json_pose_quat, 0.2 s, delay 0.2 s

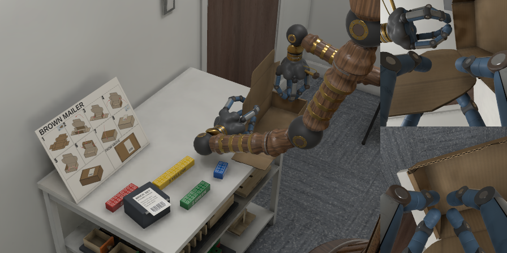R 602 -145 106, 0 0 -100, 67 74 0, 22, tips 0 -22 178, 20 0 177, 0 20 177, -20 0 177. L 622 88 130, 17 -98 -4, -60 -7 -80, 60, tips 0 38 179, 38 0 178, 0 -41 178, -37 0 178. Base. Camera -609 1475 1445, 60 -53 -60, -67 -75 -1
{"right": {"position": [0.602, -0.145, 0.106], "rotation": [0.001, -0.357, -0.934, 0.001], "gripper": 0.022, "thumb": [0.000, -0.022, 0.178], "index": [0.020, 0.000, 0.177], "middle": [0.000, 0.020, 0.177], "ring": [-0.020, 0.000, 0.177]}, "left": {"position": [0.622, 0.088, 0.130], "rotation": [0.165, 0.287, -0.661, 0.674], "gripper": 0.060, "thumb": [0.000, 0.038, 0.179], "index": [0.038, 0.000, 0.178], "middle": [0.000, -0.041, 0.178], "ring": [-0.037, 0.000, 0.178]}, "base": [0.000, 0.000, 0.000]}

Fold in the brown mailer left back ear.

{"right": {"position": [0.599, -0.120, 0.078], "rotation": [0.002, -0.241, -0.971, 0.002], "gripper": 0.011, "thumb": [0.000, -0.015, 0.176], "index": [0.012, 0.000, 0.175], "middle": [0.000, 0.011, 0.174], "ring": [-0.012, 0.000, 0.175]}, "left": {"position": [0.614, 0.115, 0.130], "rotation": [0.165, 0.286, -0.661, 0.674], "gripper": 0.112, "thumb": [0.000, 0.066, 0.179], "index": [0.069, 0.000, 0.178], "middle": [0.000, -0.070, 0.179], "ring": [-0.068, 0.000, 0.179]}}
